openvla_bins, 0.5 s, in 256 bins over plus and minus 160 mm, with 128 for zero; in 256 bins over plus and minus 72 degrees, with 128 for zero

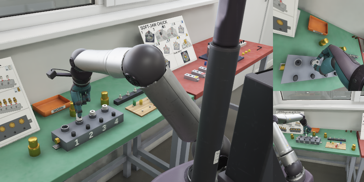R -220 84 1089, 7 98 19, -35 -15 92, 8, tips 15 29 124, 15 60 125, 7 44 65, -10 42 58, -22 41 53. Base. Camera 644, 2 -90 -44

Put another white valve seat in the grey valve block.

129 131 126 146 124 134 0 128 128 128 128 128 128 128 128 128 128 128 128 128 128 128 128 128 128
